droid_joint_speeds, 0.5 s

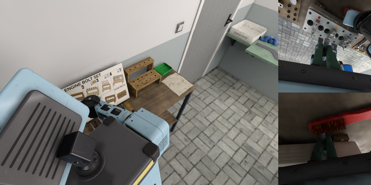R joints 93 -3 -89 61 93 -94 60, 453 50 51, -31 -3 -95, 7 -100 0, 10. L joints 121 35 -89 92 120 -105 69, 437 164 286, -32 -5 -95, 12 -99 2, 10. Torso joints 474. Base. Camera -121 34 1002, 39 -52 -76, -75 -66 7

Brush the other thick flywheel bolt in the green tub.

[-0.01, -0.01, 0.02, -0.01, -0.02, -0.02, 0.00, 1.00, 0.00, 0.01, 0.00, 0.00, 0.00, 0.00, -0.01, 1.00, 0.000, 0.000, 0.000, 0.000]
